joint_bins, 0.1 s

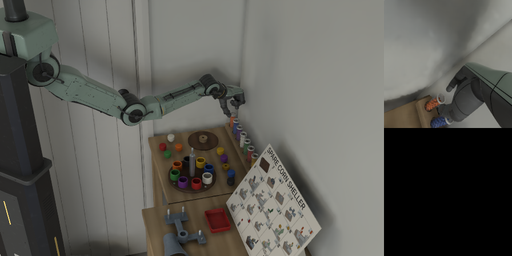R joints 34 43 55 13 -50 -27, 776 -410 117, 16 -18 -97, 96 -22 20, 22, tips 20 27 149, 20 85 150, 8 52 89, -14 49 80. Torso joints 667. Base. Camera -1024 -1097 1415, 72 36 -59, 45 -89 1

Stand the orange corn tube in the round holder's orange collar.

128 128 127 128 129 128 50 128 128 128 128 128 128 128 128 128 128 128 128 128 128 128 128
